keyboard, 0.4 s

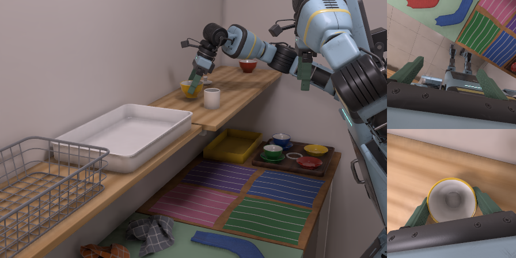R -10 435 1714, -42 90 -4, -9 1 100, 85. L 292 300 1260, 0 100 0, 12 0 99, 110. Base. Camera 842, 0 33 94, 100 0 0

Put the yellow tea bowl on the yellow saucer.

R> d49 w46 e6 x7
